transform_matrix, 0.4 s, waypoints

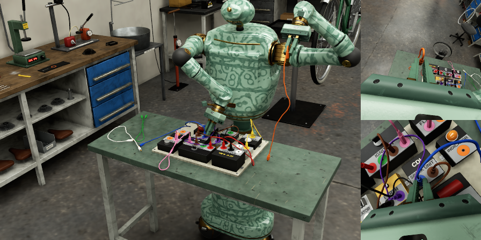R 354 -29 916, 51 -21 -83, -41 -91 -2, 11. L 348 359 1384, 77 -1 -63, 0 -100 2, 11. Base. Camera 1938 888 1877, -75 -50 -43, -54 84 -5
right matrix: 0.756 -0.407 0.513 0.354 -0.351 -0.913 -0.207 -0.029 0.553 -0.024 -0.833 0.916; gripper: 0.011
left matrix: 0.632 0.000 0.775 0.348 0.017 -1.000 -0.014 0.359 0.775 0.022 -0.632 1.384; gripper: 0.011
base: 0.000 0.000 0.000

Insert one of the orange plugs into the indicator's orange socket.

right matrix: 0.752 -0.410 0.516 0.353 -0.352 -0.912 -0.212 -0.028 0.558 -0.022 -0.830 0.920; gripper: 0.026
left matrix: 0.634 -0.001 0.773 0.348 0.018 -1.000 -0.016 0.358 0.773 0.024 -0.634 1.384; gripper: 0.000
